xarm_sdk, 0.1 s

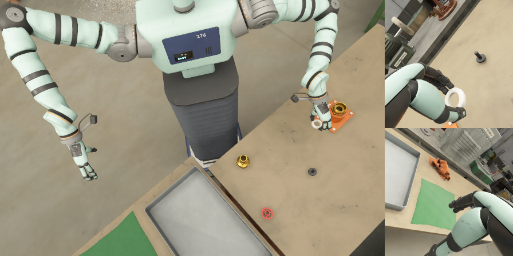R 377 -413 341, 0 0 -100, 100 0 0, 81, tips 13 -10 103, 18 89 104, 3 90 105. L 312 423 141, 0 -1 -100, -92 -39 0, 35, tips 13 -16 105, 17 -64 105, 3 -64 105. Base. Camera 692 11 1112, -43 -8 -90, 15 98 -16
right.set_servo_cartesian([376.6, -413.3, 340.9, 180.0, -0.1, 90.0])
right.set_gripper_position(850)
right.move_thumb(12.6, -10.3, 103.3)
right.move_index(17.8, 89.0, 104.3)
right.move_middle(3.4, 89.6, 105.3)
left.set_servo_cartesian([312.4, 423.3, 141.0, 179.8, -0.4, -67.1])
left.set_gripper_position(371)
left.move_thumb(12.7, -15.9, 104.6)
left.move_index(17.4, -63.6, 105.2)
left.move_middle(3.2, -63.7, 105.2)
base.move(0.0, 0.0, 0.0)

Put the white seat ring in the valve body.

right.set_servo_cartesian([376.7, -413.4, 341.0, 179.9, 0.0, 90.0])
left.set_servo_cartesian([288.8, 471.7, 137.7, 179.8, -0.2, -67.6])
left.set_gripper_position(215)
left.move_thumb(12.7, -21.0, 103.8)
left.move_index(17.3, -61.8, 104.6)
left.move_middle(4.0, -60.5, 104.1)
